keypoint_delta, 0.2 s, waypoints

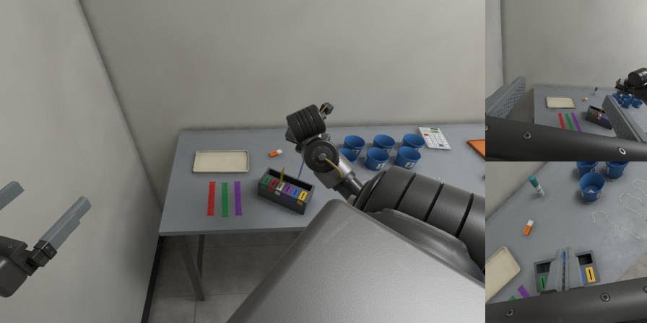R 203 521 596, 27 80 53, 86 4 -51, 1. L -289 301 228, 24 7 97, 97 0 -24, 110. Camera 780, 0 70 71, 100 0 0

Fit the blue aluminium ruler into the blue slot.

R483517477509503493501501497 L500500500
